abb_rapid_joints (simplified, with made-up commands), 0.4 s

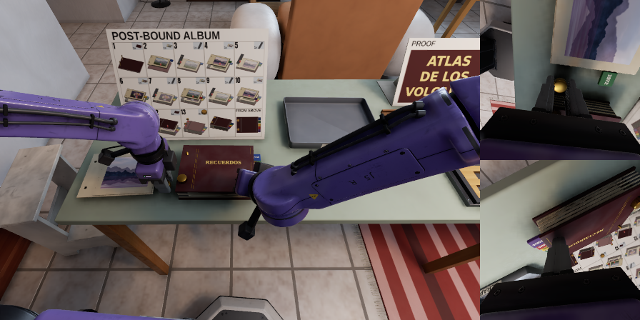R joints 141 10 47 133 45 46 -47, 423 9 63, 59 27 -76, -2 95 32, 0. L joints 143 41 28 124 -47 -65 -15, 417 218 32, 0 0 -100, 100 8 0, 23. Torso joints 657. Base. Head 4 53. Camera 123 5 545, 60 4 -80, 7 -100 0
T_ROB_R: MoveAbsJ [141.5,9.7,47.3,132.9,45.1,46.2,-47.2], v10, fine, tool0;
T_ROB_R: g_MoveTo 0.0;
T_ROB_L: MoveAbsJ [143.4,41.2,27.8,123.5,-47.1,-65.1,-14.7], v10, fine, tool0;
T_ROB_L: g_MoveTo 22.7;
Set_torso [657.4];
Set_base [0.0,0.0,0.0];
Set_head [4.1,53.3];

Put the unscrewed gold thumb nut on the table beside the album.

T_ROB_R: MoveAbsJ [140.9,9.4,47.1,132.5,45.0,46.0,-47.0], v10, fine, tool0;
T_ROB_L: MoveAbsJ [140.7,40.7,27.2,123.4,-50.6,-62.0,-14.4], v50, fine, tool0;
T_ROB_L: g_MoveTo 13.2;
Set_head [4.1,53.2];
